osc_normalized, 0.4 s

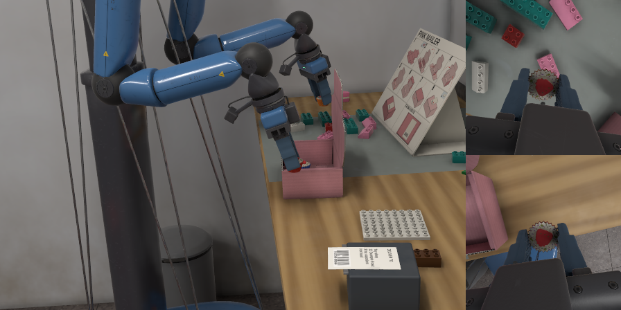R 384 -196 132, 30 8 -95, 25 -97 0, 37. L 347 341 125, 24 20 -95, 62 -78 -1, 37. Base. Camera 708 -1496 611, -31 89 -33, 95 31 -6

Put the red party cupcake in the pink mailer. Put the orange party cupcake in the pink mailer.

[-0.025, 0.024, 0.005, 0.007, 0.005, 0.015, 0.31, 0.039, -0.717, -0.001, 0.003, -0.002, -0.221, 0.31, 0.000, 0.000, 0.000]
